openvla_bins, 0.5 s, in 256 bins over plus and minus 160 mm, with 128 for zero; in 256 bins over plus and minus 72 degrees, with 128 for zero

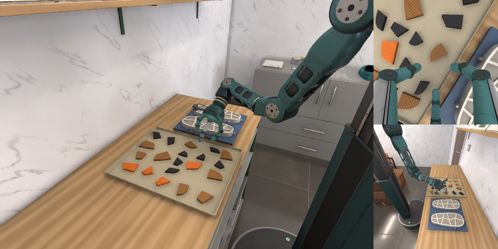R 78 50 1005, -35 82 45, 38 -32 87, 71, tips 0 -43 153, 37 21 153, -39 23 153. Base. Camera 622, 1 -86 -51

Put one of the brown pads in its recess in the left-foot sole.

129 127 121 128 130 125 106 128 132 127 124 126 127 133 125 127 128 128 128
